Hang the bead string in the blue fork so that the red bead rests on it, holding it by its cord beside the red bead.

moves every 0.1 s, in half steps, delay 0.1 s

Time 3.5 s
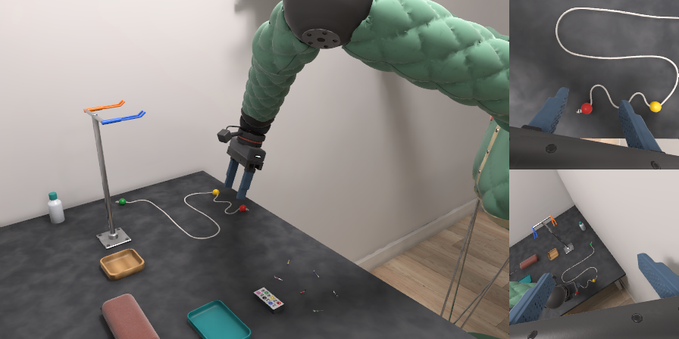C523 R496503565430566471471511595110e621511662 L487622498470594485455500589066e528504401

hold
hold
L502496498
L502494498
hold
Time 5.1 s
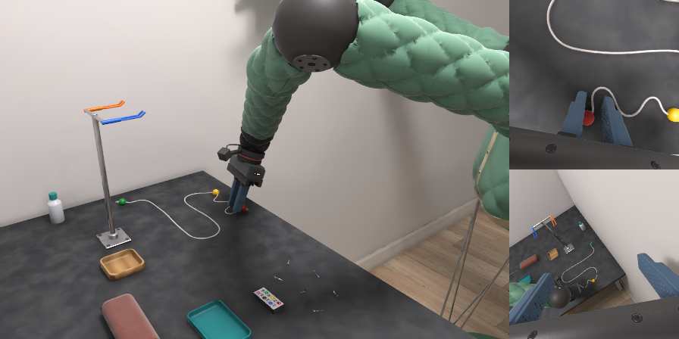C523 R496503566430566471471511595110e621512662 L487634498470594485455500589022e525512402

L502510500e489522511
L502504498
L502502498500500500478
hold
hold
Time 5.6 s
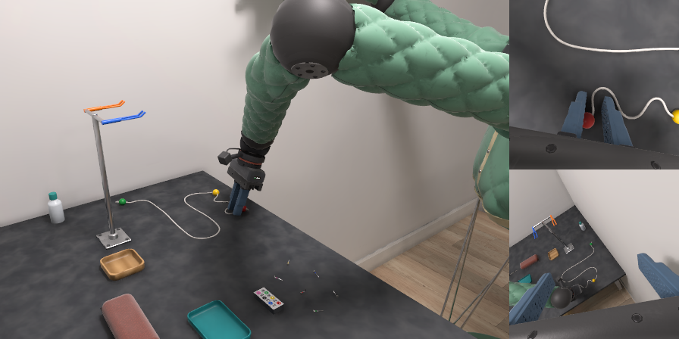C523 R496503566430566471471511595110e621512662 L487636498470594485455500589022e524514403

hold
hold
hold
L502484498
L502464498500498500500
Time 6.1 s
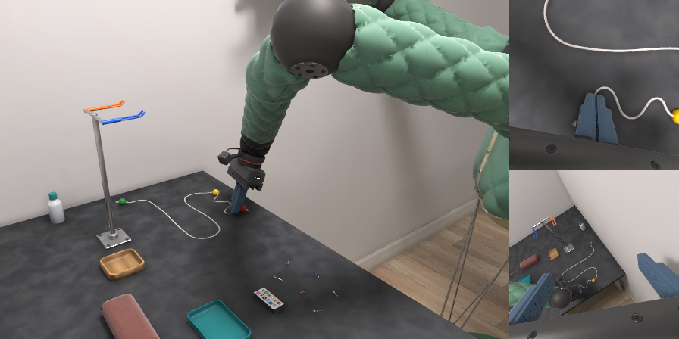C523 R496503566430566471471511595110e621512662 L487636498470594485455500589001e524514403

L498440496
L493430493500498500500
L485424489500498500500e513478485
L478422484500496500500e514482481
L468412477500496502500e518478476
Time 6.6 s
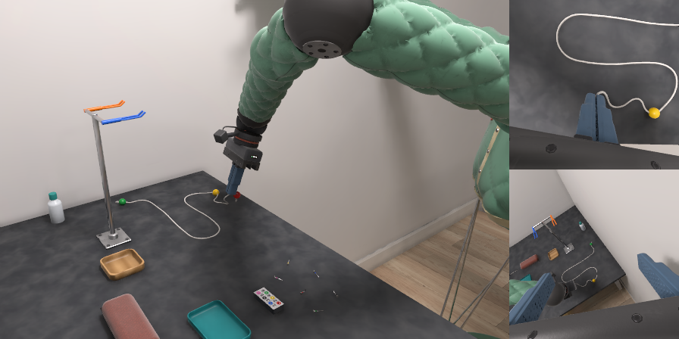C523 R496503566430566471471511595110e621511662 L485620497471594484453500588000e528507399

L461404473500494502500e518476478
L459400472498494500500e518474482
L457398470498494500500e517476488
L457402470500494500500e517478488
L455398470500494502500e515480491
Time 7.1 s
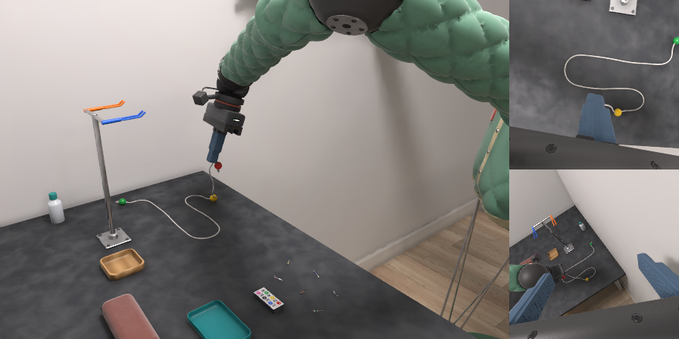C523 R496503566430566471471511595110e621512662 L474595490471594482449500586000e535498390

L457398470498494502500e514480495
L461402473e510480501
L464398475500496502500e509480505
L470400479500494502500e509480509
L478404484498494500500e505480516
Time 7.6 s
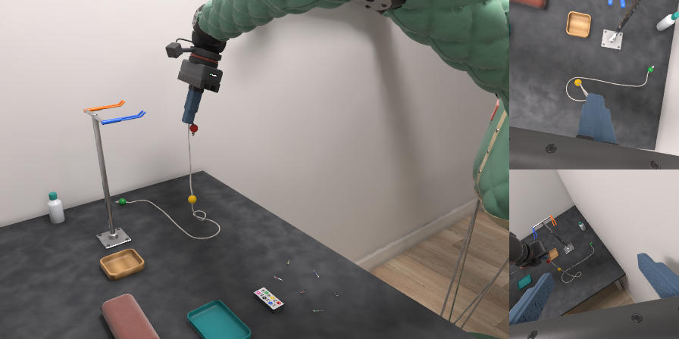C523 R496503566430566471471511595110e621512662 L462569483471594481445499583000e541491385

L481398486498494500500e506478518
L481406486498494502500e504480520
L476418482500494502500e500486520
L472460478
L470504475500498500500
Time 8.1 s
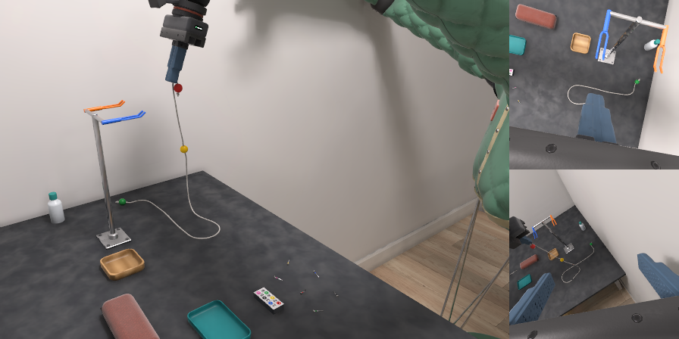C523 R496503566430566471471511595110e621512662 L456546478472594479440500580000e545484386

L472528476498498500500
L480528484
L493514491
L502500498500500502500
hold
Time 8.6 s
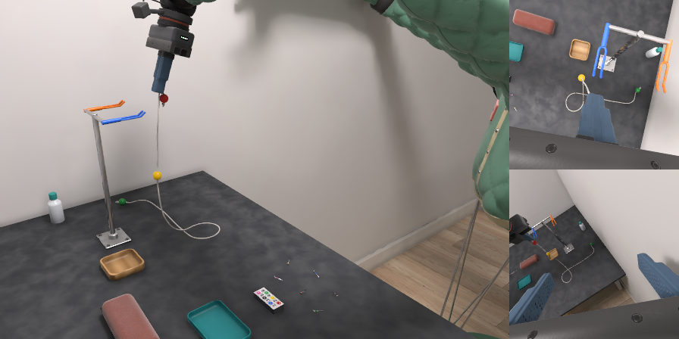C523 R496503565430566471471511595110e621512662 L450552474472593478440500580000e544486386

L504496500
hold
hold
hold
hold
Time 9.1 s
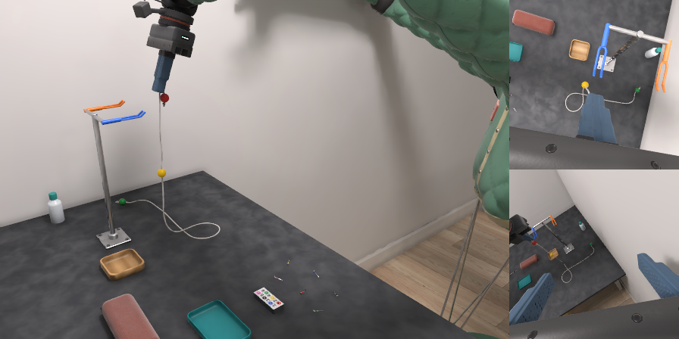C523 R496503566430566471471511595110e621512662 L450552474471593478440500580000e544486385

hold
hold
hold
hold
hold
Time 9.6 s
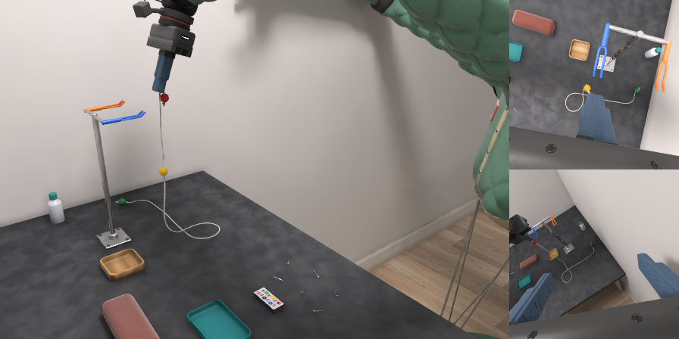C523 R496503566430566471471511595110e621512662 L451552474471593478440500580000e544486385

hold
hold
hold
hold
hold
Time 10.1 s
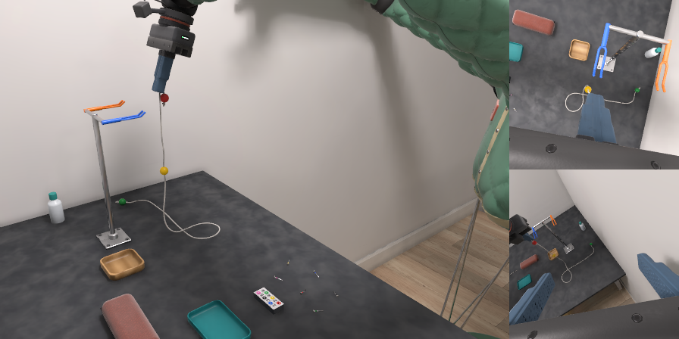C523 R496503566430566471471511595110e621512662 L450552474471593478440500580000e544486385

hold
hold
hold
hold
hold
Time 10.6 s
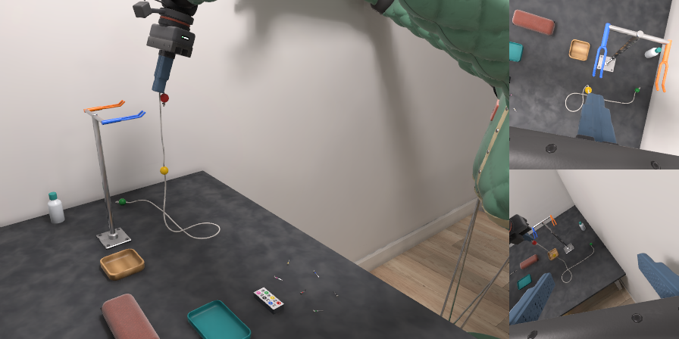C523 R496503566430566471471511595110e621512662 L450552474471593478440500580000e544486385

hold
hold
hold
hold
hold
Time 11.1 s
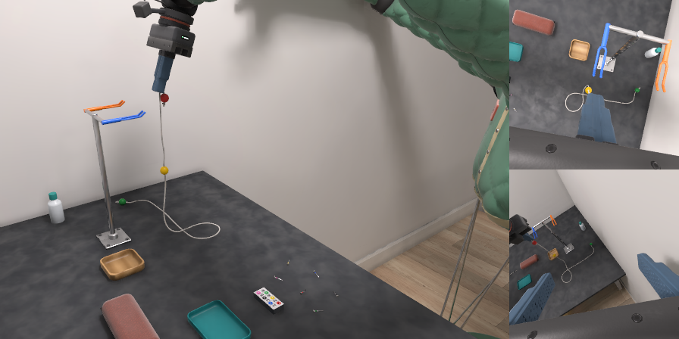C523 R496503566430566471471511595110e621512662 L450552474471593478440500580000e544486385

hold
hold
hold
hold
hold
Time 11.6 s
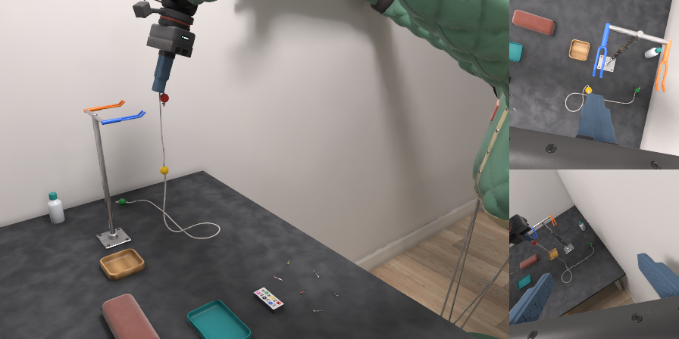C523 R496503566430566471471511595110e621512662 L450552474471593478440500580000e544486385

hold
hold
hold
hold
hold
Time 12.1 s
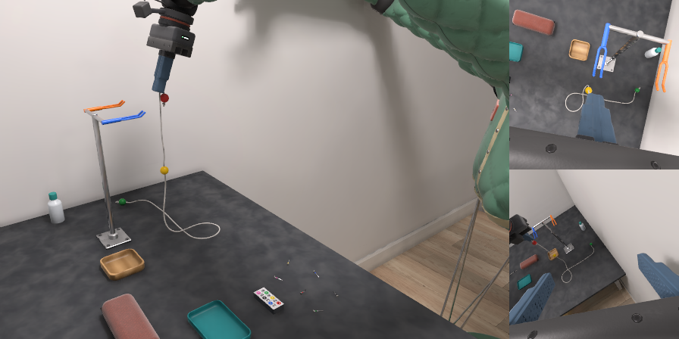C523 R496503566430566471471511595110e621512662 L450552474471593478440500580000e544486385

hold
hold
hold
hold
hold
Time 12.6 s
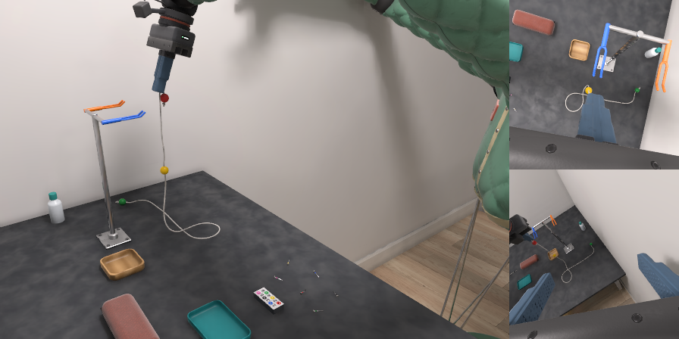C523 R496503566430566471471511595110e621512662 L450552474471593478440500580000e544486385

hold
hold
hold
hold
hold
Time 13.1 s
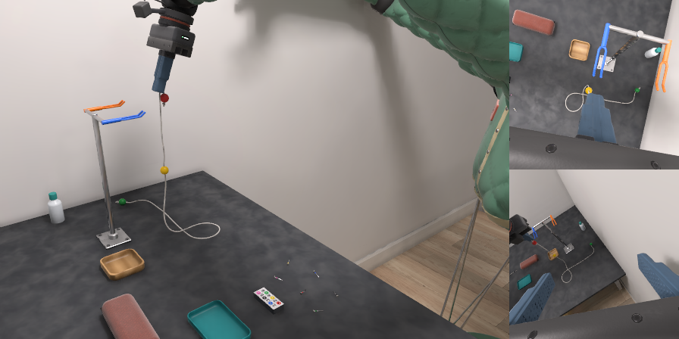C523 R496503566430566471471511595110e621512662 L450552474471593478440500580000e544486385

hold
hold
hold
hold
hold
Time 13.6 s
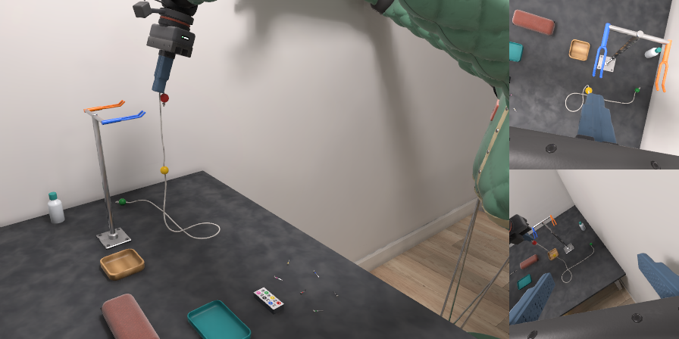C523 R496503566430566471471511595110e621512662 L450552474471593478440500580000e544486385

hold
hold
L494498497
L485502491
L479504486e479522512
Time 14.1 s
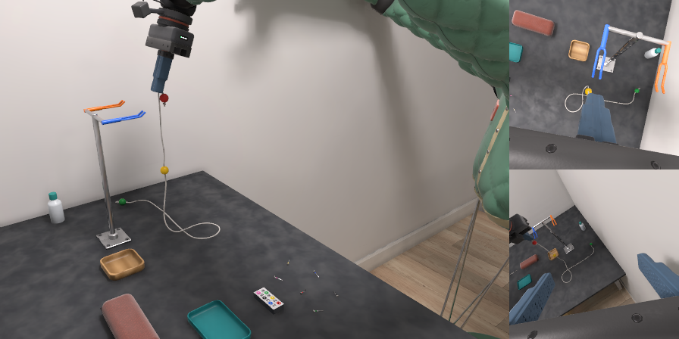C523 R496503566430566471471511595110e621512662 L449552474471593478440500580000e544486386

L476502482
L476500480
L478498480
L480498482
L484498483
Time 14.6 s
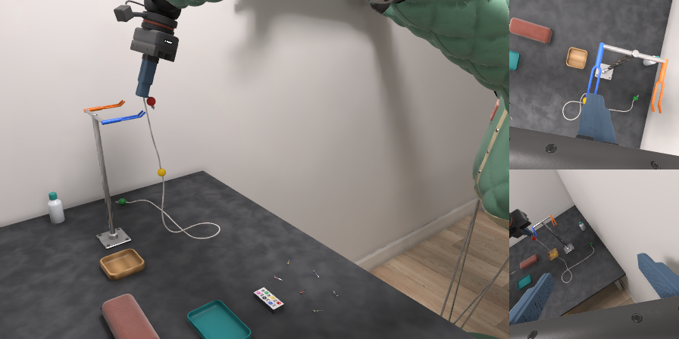C523 R496503565430566471471511595110e621512662 L442553469471593478440500580000e542489385

L486500483
L486502483
L489506487
L491510491
L495512492
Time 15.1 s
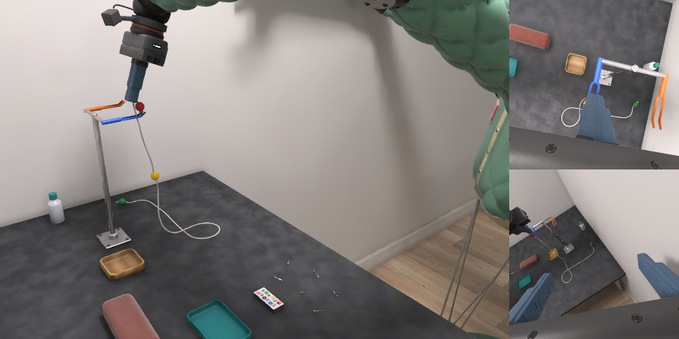C523 R496503565430566471471511595110e621511662 L438555465471593478440500580000e542490384

L495512492
L495508494e481522514
L498506496
L500504498
hold
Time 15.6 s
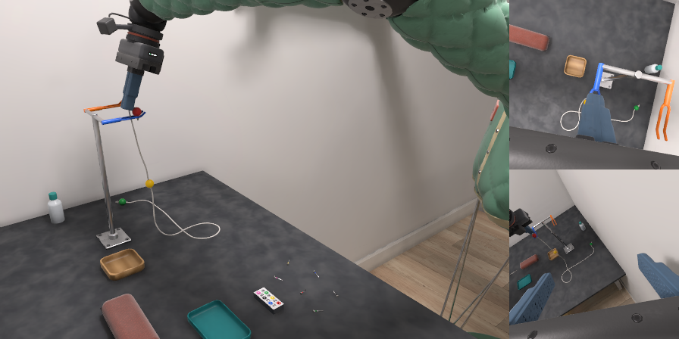C523 R496503565430566471471511595110e621512662 L436558464471593478440500580000e541493384

hold
hold
hold
hold
L504494502
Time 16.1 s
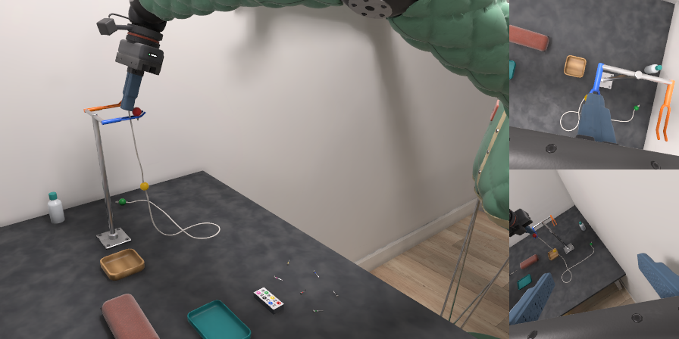C523 R496503565430566471471511595110e621512662 L436558464471593478440500580000e541493384

hold
hold
L504496502
hold
hold
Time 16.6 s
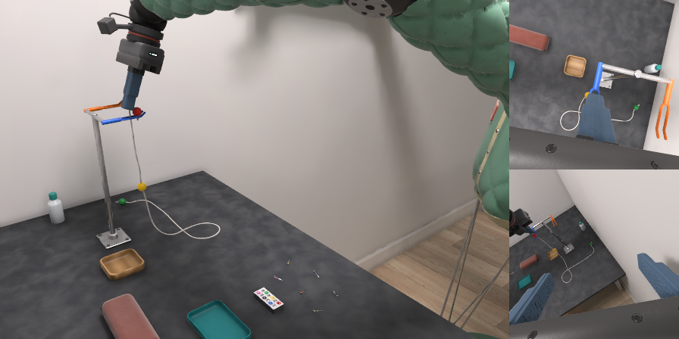C523 R496503565430566471471511595110e621512662 L437558464471593478440500580000e541493384

L502498500500500500540
L502498500500500500540
L502496500500500500540
L504496500500500500540
L504496502500500500540
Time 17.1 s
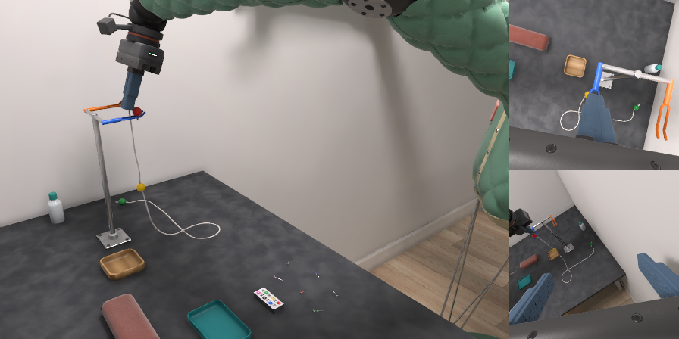C523 R496503565430566471471511595110e621512662 L436558464471593478440500580000e541493384

L502496502500500500540
L502496500500500500540
L504496500500500500527
hold
hold
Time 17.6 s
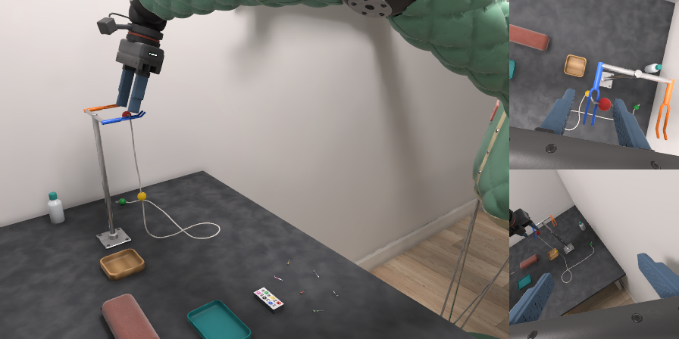C523 R496503565430566471471511595110e621512662 L437558464472593478440500580050e541493384

L502490502
L504474502
L509454505
L517438511
L526422518e502482522
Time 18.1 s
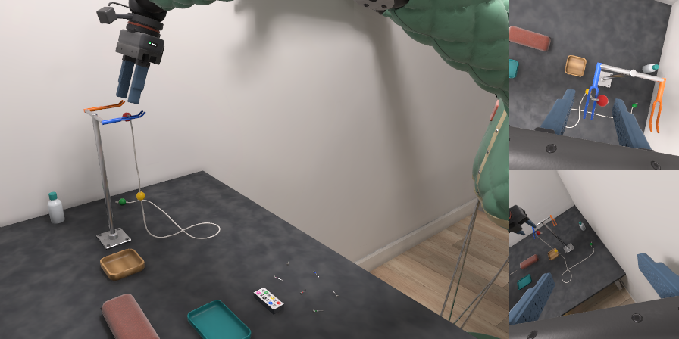C523 R496503565430566471471511595110e621512662 L437552465472593479440500580050e542491384

L536408525e504476524
L541408530e506470528
L539420527e505472528
L528444520e498486526
L513472509
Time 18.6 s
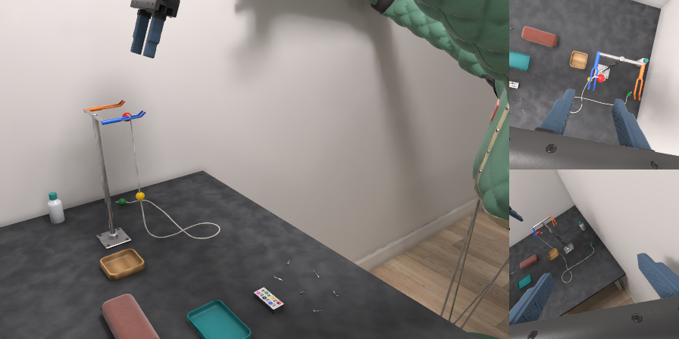C523 R496503566430566471471511595110e621511662 L446531471471593479440500580050e546482387

hold
hold
hold
hold
hold
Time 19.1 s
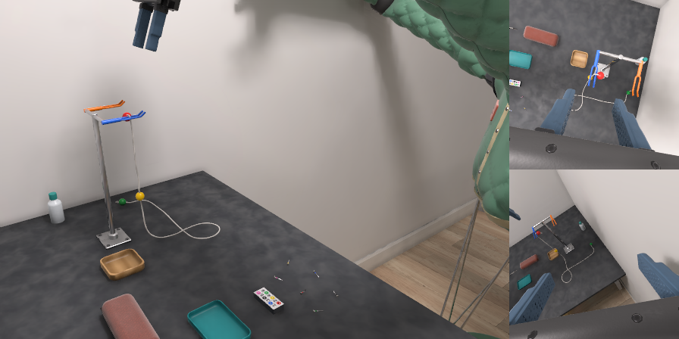C523 R496503565430566471471511595110e621512662 L446529471472593478440500580050e547481387

L506496499
hold
hold
hold
hold
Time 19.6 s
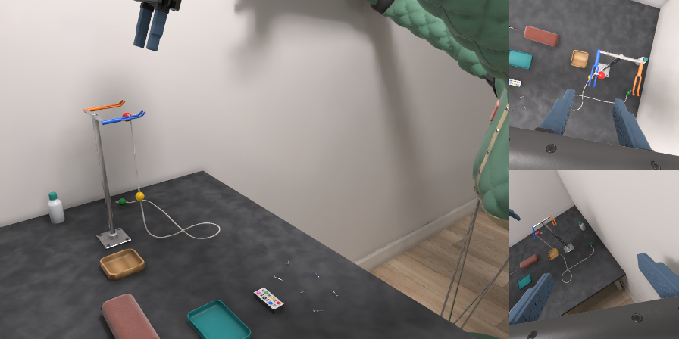C523 R496503566430566471471511595110e621512662 L447529471472593478440500580050e547481387

hold
hold
hold
hold
hold
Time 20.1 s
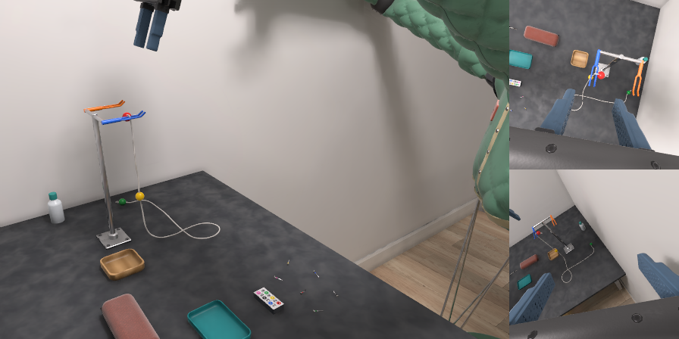C523 R496503566430566471471511595110e621512662 L447529471472593478440500580050e547481387

hold
hold
hold
hold
hold
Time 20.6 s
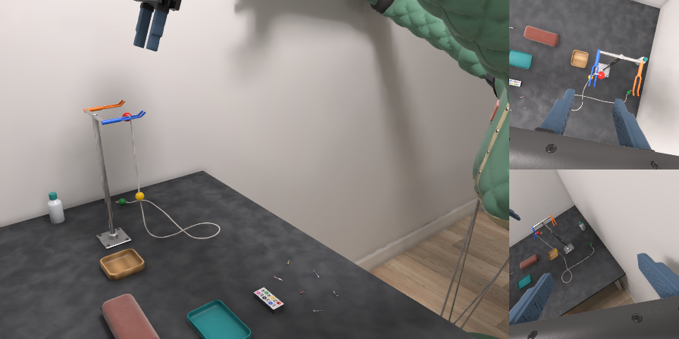C523 R496503566430566471471511595110e621512662 L447529471472593478440500580050e547481387

hold
hold
hold
hold
hold
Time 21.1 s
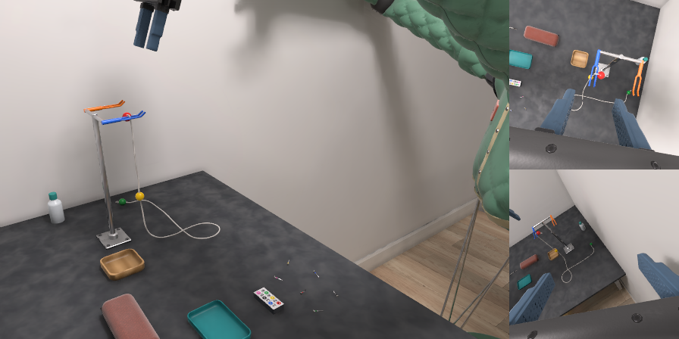C523 R496503566430566471471511595110e621512662 L447529471472593478440500580050e547481387

hold
hold
hold
hold
hold
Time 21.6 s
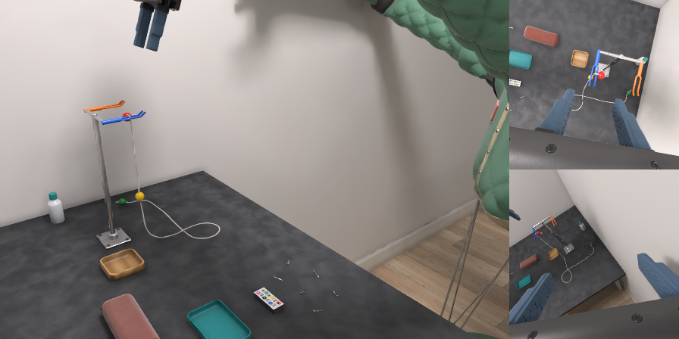C523 R496503566430566471471511595110e621512662 L447529471472593478440500580050e547481387

hold
hold
hold
hold
hold
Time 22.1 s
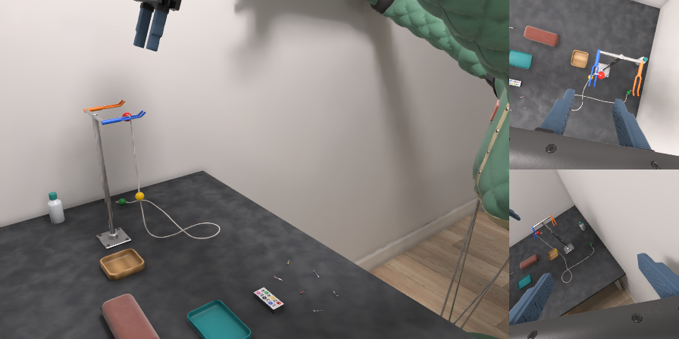C523 R496503566430566471471511595110e621512662 L447529471472593478440500580050e547481387

hold
hold
hold
hold
hold
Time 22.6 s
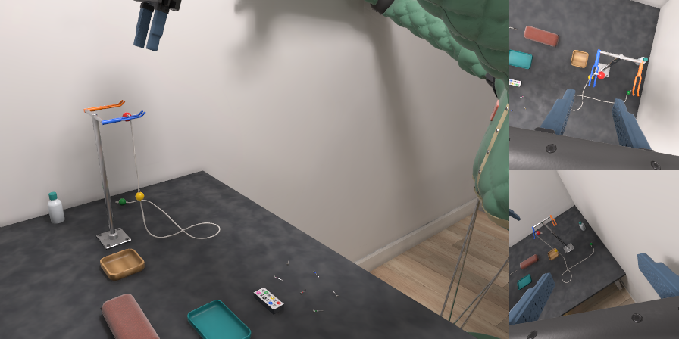C523 R496503566430566471471511595110e621512662 L447529471472593478440500580050e547481387

hold
hold
hold
hold
hold
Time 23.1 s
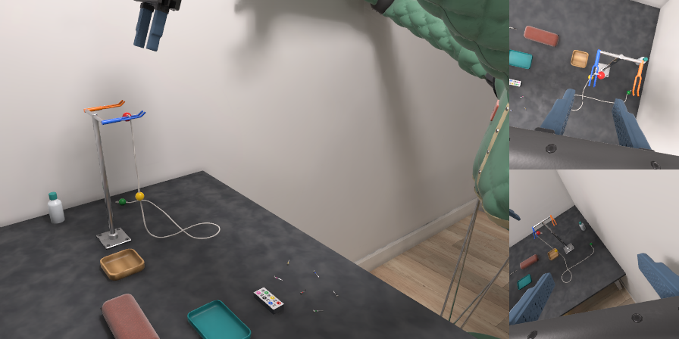C523 R496503566430566471471511595110e621512662 L447529471472593478440500580050e547481387

hold
hold
hold
hold
hold
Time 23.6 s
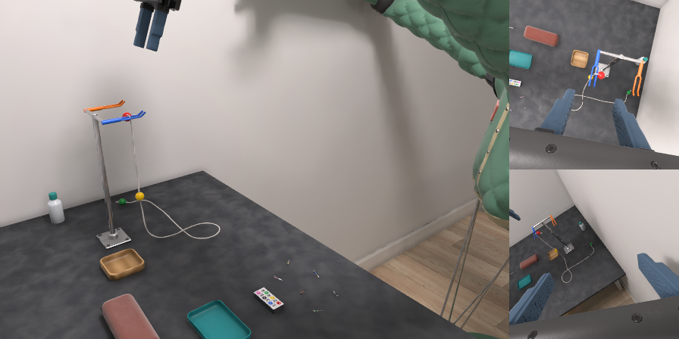C523 R496503566430566471471511595110e621512662 L447529471472593478440500580050e547481387

hold
hold
hold
hold
hold
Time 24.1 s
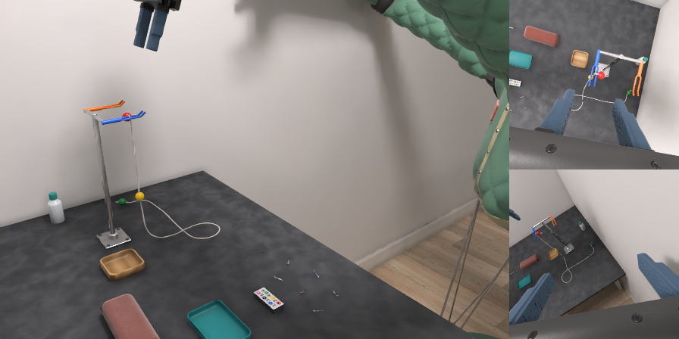C523 R496503566430566471471511595110e621512662 L447529471472593478440500580050e547481387

hold
hold
hold
hold
hold
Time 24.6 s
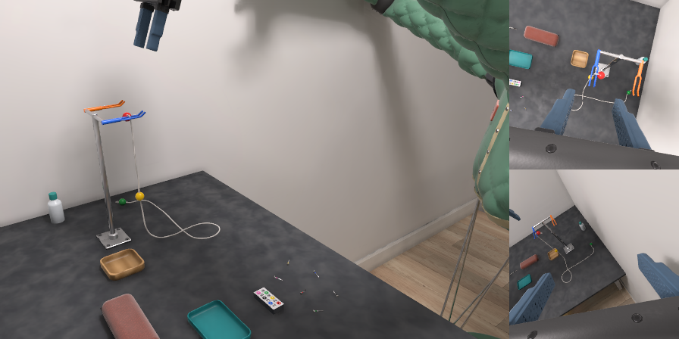C523 R496503566430566471471511595110e621512662 L447529471472593478440500580050e547481387

hold
hold
hold
hold
hold
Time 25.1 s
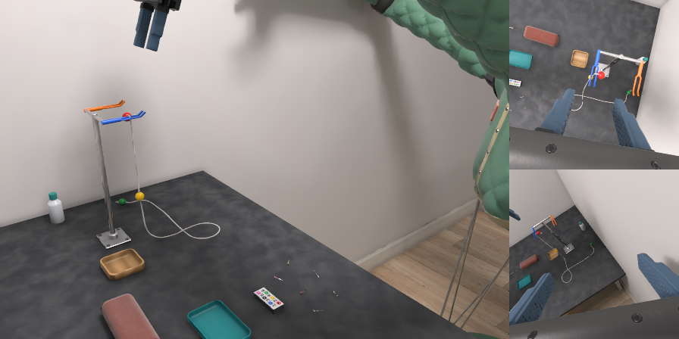C523 R496503566430566471471511595110e621512662 L447529471472593478440500580050e547481387

hold
hold
hold
hold
hold
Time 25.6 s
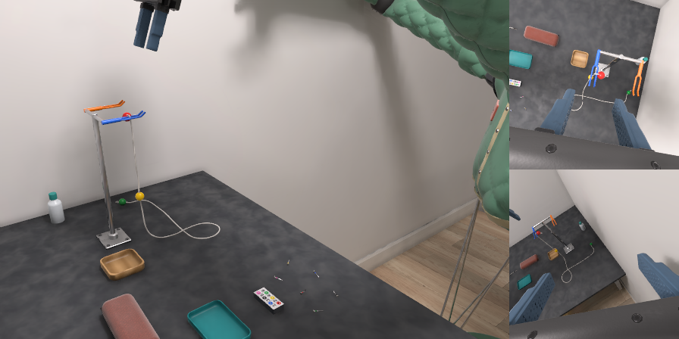C523 R496503566430566471471511595110e621512662 L447529471472593478440500580050e547481387

hold
hold
hold
hold
hold
